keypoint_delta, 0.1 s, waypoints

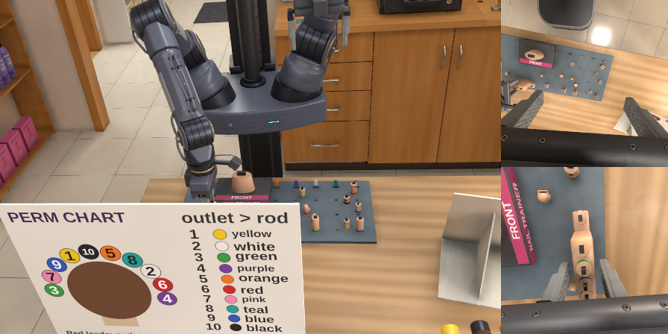R -185 849 1028, 0 100 0, -10 0 -99, 40. L 118 487 1173, 0 100 0, 100 0 0, 110. Camera 1737, -5 58 81, 100 9 0

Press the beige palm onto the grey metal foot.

R499508500501501500501500500 L499500499500501500500501501
